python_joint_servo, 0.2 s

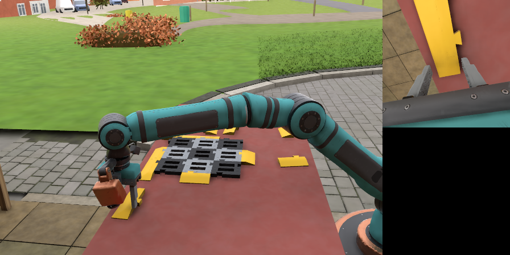R joints -30 43 49 0 87 -64, 927 491 833, 0 0 -100, -100 -6 0, 58. Base. Camera 468 1278 1407, 27 -89 -37, -96 -28 -4
arm.servo_j([-0.517, 0.756, 0.856, -0.004, 1.521, -1.118])
arm.gripper.move(0.058)
base.move(0.000, 0.000, 0.000)

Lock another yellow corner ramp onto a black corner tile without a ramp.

arm.servo_j([-0.517, 0.755, 0.862, -0.002, 1.514, -1.118])
